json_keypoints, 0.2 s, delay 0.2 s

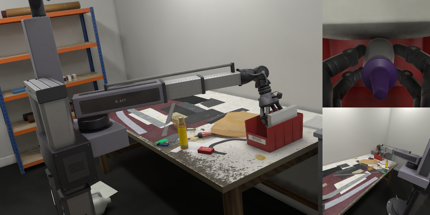R 801 -367 96, 0 -34 -94, -100 0 0, 32, tips 19 -19 146, 18 29 146, -18 25 146, -18 -23 146. Camera -327 -1371 667, 45 85 -28, 85 -50 -14
{"arm": {"points": [800.2, -326.5, 208.7, 826.8, -367.2, 95.9, 774.6, -367.4, 95.7], "thumb": [18.7, -19.3, 145.8], "index": [18.4, 29.0, 146.2], "middle": [-18.4, 25.3, 146.4], "ring": [-18.4, -22.9, 146.2]}}

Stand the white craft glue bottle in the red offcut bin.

{"arm": {"points": [800.3, -327.2, 208.5, 827.8, -367.6, 95.6, 773.6, -367.8, 95.5], "thumb": [18.8, -20.8, 146.0], "index": [18.4, 30.3, 146.3], "middle": [-18.4, 26.6, 146.4], "ring": [-18.4, -24.3, 146.4]}}
